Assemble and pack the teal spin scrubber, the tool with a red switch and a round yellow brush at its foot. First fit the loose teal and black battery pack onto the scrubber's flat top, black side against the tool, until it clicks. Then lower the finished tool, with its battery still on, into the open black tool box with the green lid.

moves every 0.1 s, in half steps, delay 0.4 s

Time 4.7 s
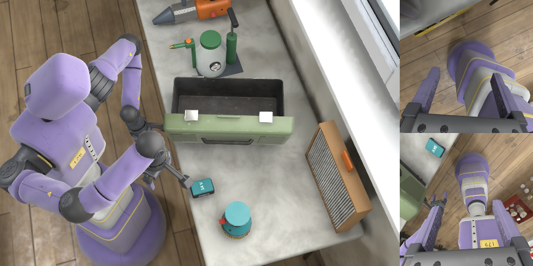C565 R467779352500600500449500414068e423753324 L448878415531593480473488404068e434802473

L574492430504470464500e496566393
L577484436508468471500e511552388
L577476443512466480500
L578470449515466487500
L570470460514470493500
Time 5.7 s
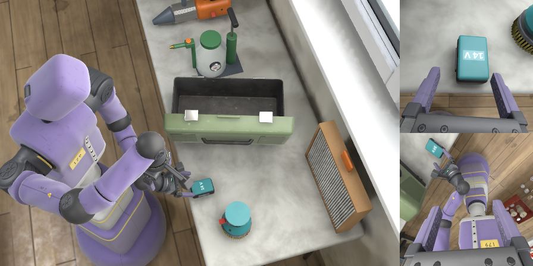C565 R468779351500600500449500414068e423753324 L485874378579559516520498402068e423838423

L500502502
L505514505500498500500
L512528509
L516538510
L517540508500500498500
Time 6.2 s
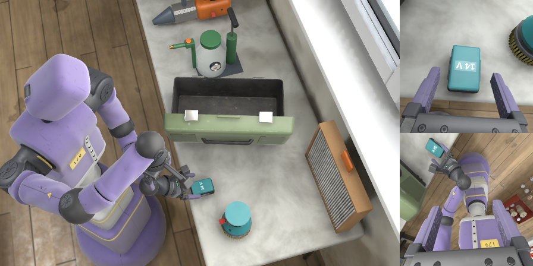C565 R467779352500600500449500414068e423753324 L488873377578560520524500403068e426838417

L513534507
L509526504
L505514503
hold
hold
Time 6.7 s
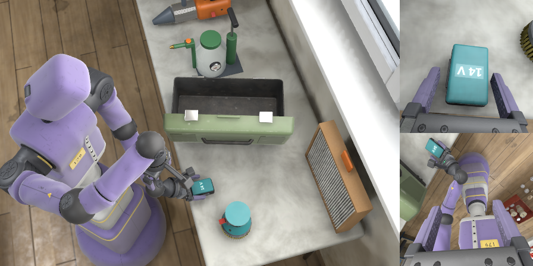C565 R468779352500600500449500414068e423753324 L492882379578559521525500403068e428837416

L498498500500500500470
L498498500
hold
hold
hold
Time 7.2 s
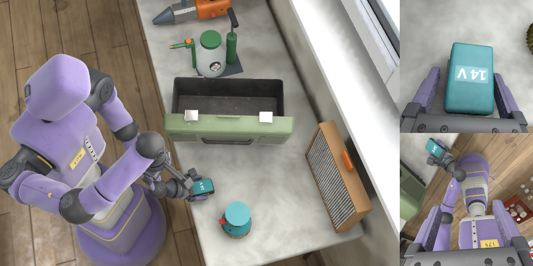C565 R467779352500600500449500414068e423753324 L494885379578559521525500403068e430837415

hold
hold
hold
L496496501
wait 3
L498470498
L501442494
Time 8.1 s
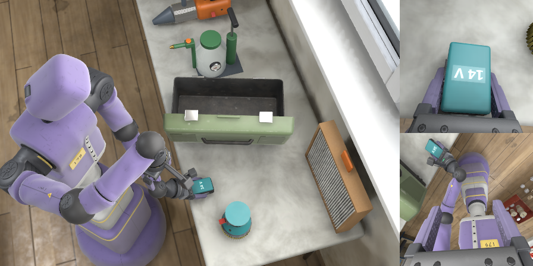C565 R468779352500600500449500414068e423753324 L494885379578559521525500403052e430837415

L510422484e517496497
L519406469
L522398464
L522398462
L532406456500502498500
L546418446500504498500
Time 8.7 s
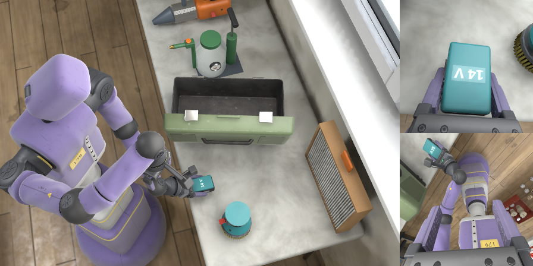C565 R467779352500600500449500414068e423753324 L495874377578559520525500403052e430837416

L560434437500506500500
L567450432498508500500
L568470430498508500500
L563490436498508500500
L542512456498508500500
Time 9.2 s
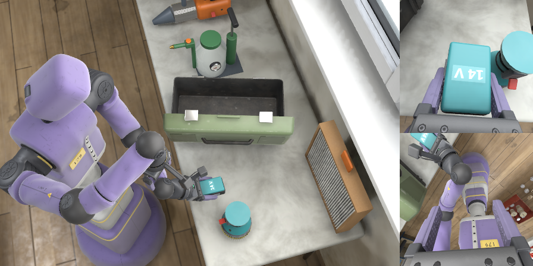C565 R467779352500600500449500414068e423753324 L504849365578559520524501403052e439832404

L519526479
L503520495
hold
hold
hold
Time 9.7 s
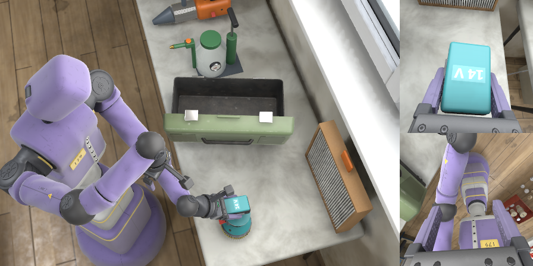C565 R468779351500600500449500414068e423753324 L522844348579559515518501402052e451815388

hold
hold
L495498505
L494498507
hold
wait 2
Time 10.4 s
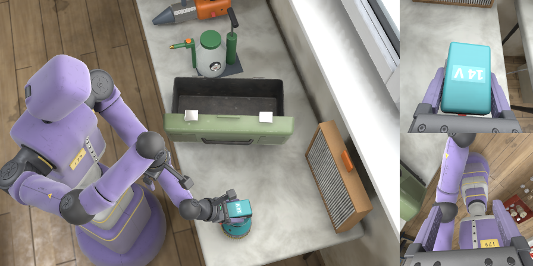C565 R468779351500600500449500414068e423753324 L523847347579559514517500401052e451814386

L496504501500500498500
L494512501
L493512503
L495510503
L497508504
L497506504
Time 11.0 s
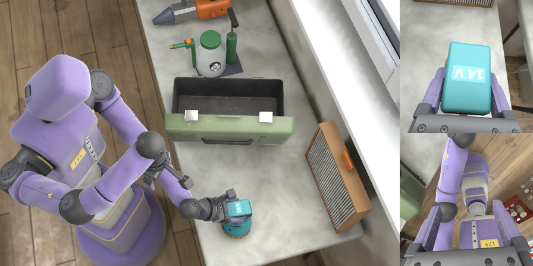C565 R467779351500600500449500414068e423753324 L523848347580559514517500401052e451814386

L497508505
L499510506
hold
hold
L497504504
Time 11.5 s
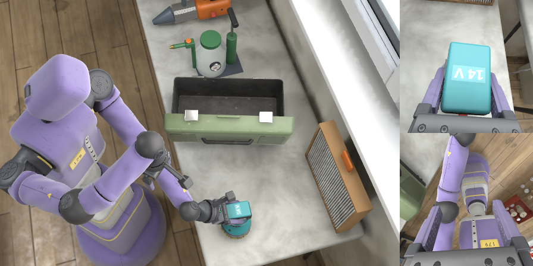C565 R467779352500600500449500414068e423753324 L522851347580558514517500401052e451812385

L495494505
L495468503
L495444503
L493450505
hold
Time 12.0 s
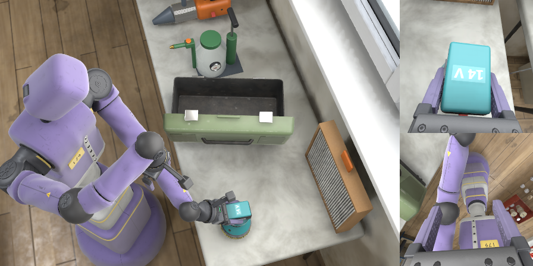C565 R467779351500600500450500414068e424753324 L522851347580559514517500401052e451811384

hold
hold
hold
hold
hold
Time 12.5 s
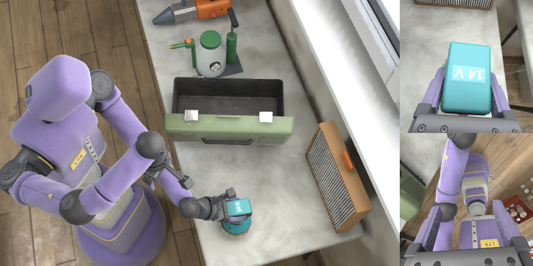C565 R467779351500600500449500414068e423753324 L522844347579559514517500401052e451814387

L500472500
L505450495
L514432493
L520416494498498498500
L523408499
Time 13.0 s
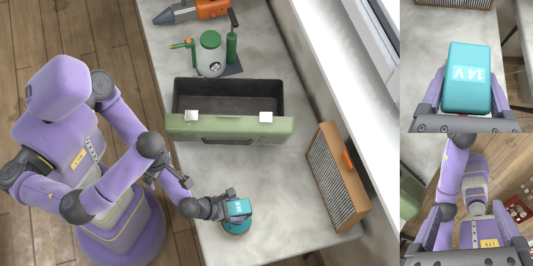C565 R468779351500600500449500414068e423753324 L522844347579559514517500401052e451814387

L523406505500498498500
L522408513500498498500
L520408521
L520410529
L519410537
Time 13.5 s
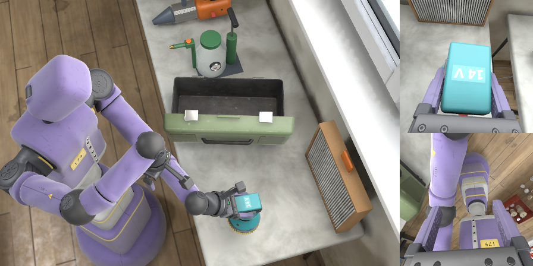C565 R468779351500600500449500414068e423753324 L529824345579560515518500402052e456805383

L516414542
L515416546
L514420550
L513422554e523458525
L513424556
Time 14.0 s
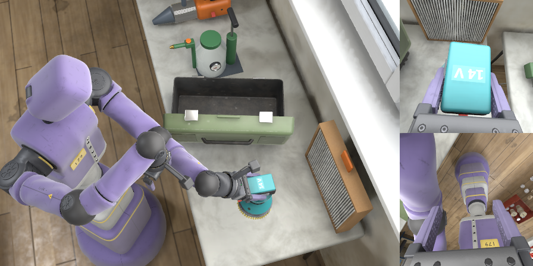C565 R468779351500600500449500414068e423753324 L536800352579560515519501402052e462793384

L512426560
L511430564
L511432566
L510436568
L508440571
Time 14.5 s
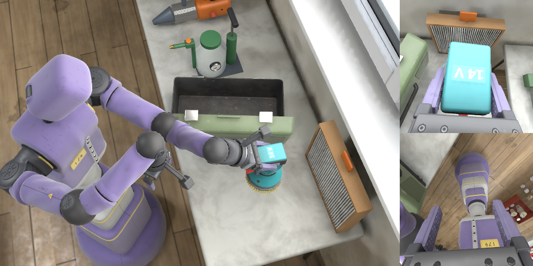C565 R468779352500600500449500414068e423753324 L541779366579560515519500402052e468784390

L509446575
L510454580
L509464584
L507472585
L506486589
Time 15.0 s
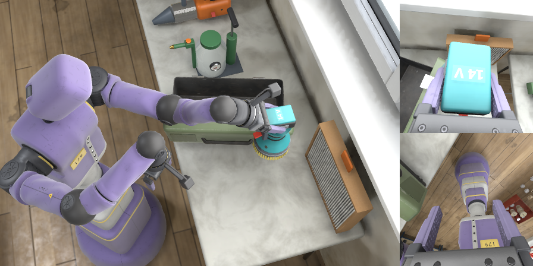C565 R468779352500600500449500414068e423753324 L546763385579559515518500402052e472774398

L504498589
L502514588500500498500
L498526585
L494538576
L489544569
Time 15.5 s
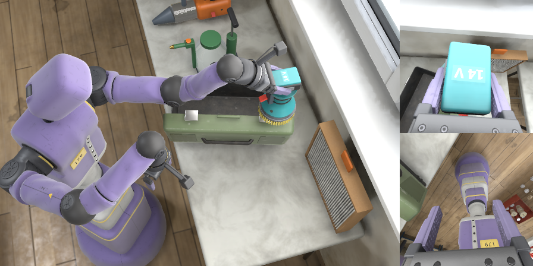C565 R468779352500600500449500414068e423753324 L550757409579559515518500402052e475769410

L486548558
L484552548
L484552539
L483552533500500500500
L482552529
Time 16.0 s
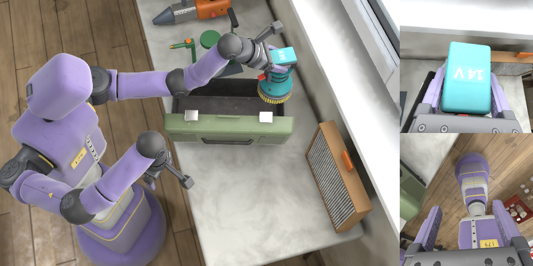C565 R468779352500600500449500414068e423753324 L551767431580558515518500402052e477781423

L481552525
L481552521
L482552519500502500500
L483552515
L483552513
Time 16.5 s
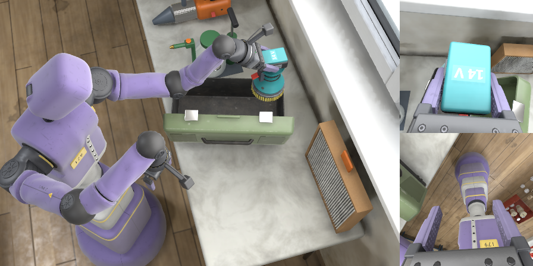C565 R468779352500600500449500414068e423753324 L548783441580558514518500402052e473796431

L483552511
L483550511
L484548509
L484546507
L487538503
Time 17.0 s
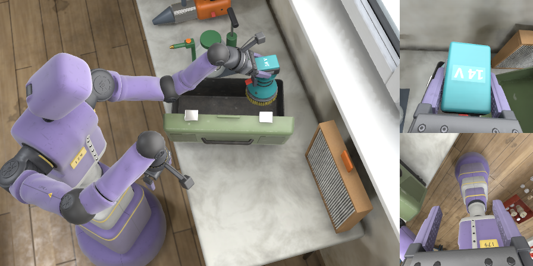C565 R468779352500600500449500414068e423753324 L545799446580558513517500401052e466809435

L491526502
L494512501500502500500
L494500499
hold
hold
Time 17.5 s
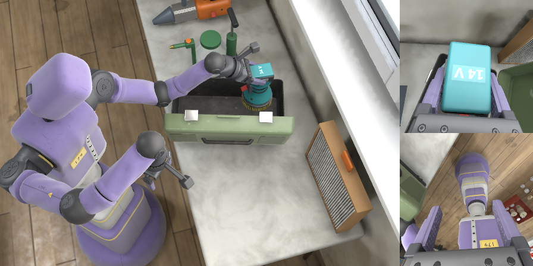C565 R468779352500600500449500414068e423753324 L542813448580558514517500401052e459818436

hold
hold
L495494497
L495492495
L495492495
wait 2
L491518502500500500500
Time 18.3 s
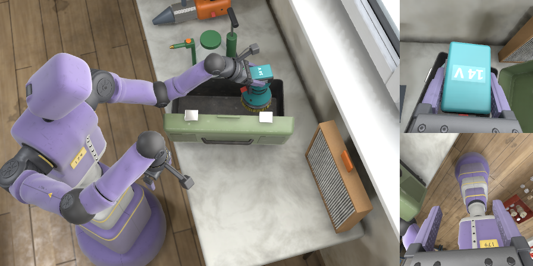C565 R468779352500600500449500414068e423753324 L542814448580559513516500401052e458819436

L491542506
L489550506
L489546502
L492542500
L492542500
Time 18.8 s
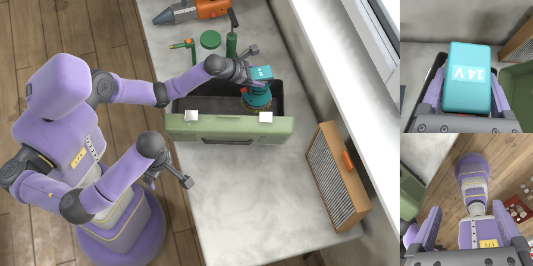C565 R468779352500600500449500414068e423753324 L542816448580559513516500401052e457819436

L492540500
L492540500
L494536501
L494536501
L492536498
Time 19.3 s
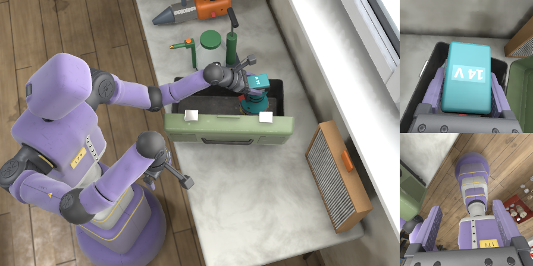C565 R468779352500600500449500414068e423753324 L541830449580558513516500401052e452825436

L492534498
L494532499
L494528499
L494520499
L494514499
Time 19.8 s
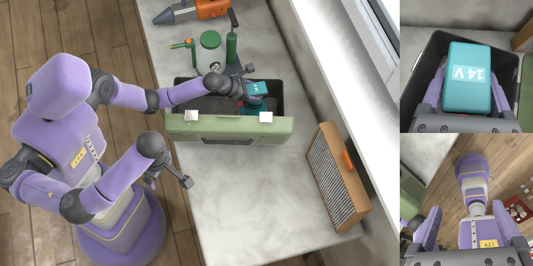C565 R468779352500600500449500414068e423753324 L541842449580559513516500401052e448827435

hold
L495498497
L496498499500500500500
hold
L496494499
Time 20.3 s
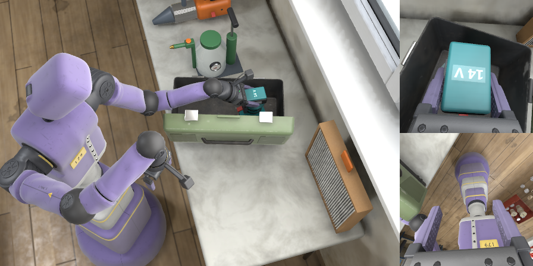C565 R468779352500600500449500414068e423753324 L541850449580559513516500401052e447828434

hold
hold
hold
L496498499500500500516
hold
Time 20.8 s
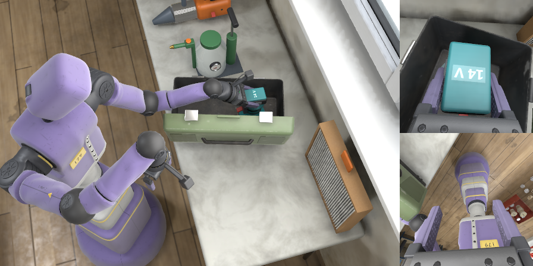C565 R468779352500600500449500414068e423753324 L541850449580559513516500401052e447828434

L496500499
hold
hold
hold
hold
hold
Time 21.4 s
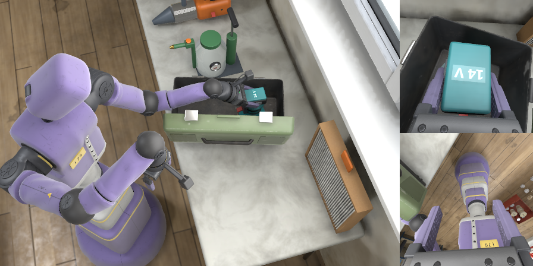C565 R467779352500600500449500414068e423753324 L541851449580559513516500401052e447828434

L494496499
L490482498
L484462497
L476440497
L468424495
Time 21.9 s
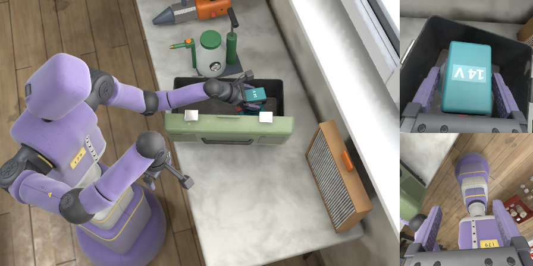C565 R468779352500600500449500414068e423753324 L541851449580559513516500401068e447828434

L462418494
L462418494
L467430493
L475448495
L484470499
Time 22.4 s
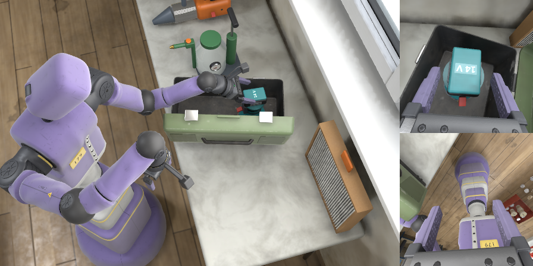C565 R468779352500600500449500414068e423753324 L535837448580559513516500401068e445829435

L492488500
L496496499
hold
hold
hold
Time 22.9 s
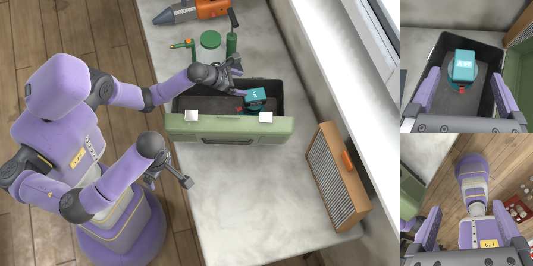C565 R468779352500600500449500414068e423753324 L529823447580559513516500401068e446828437

hold
hold
hold
hold
hold
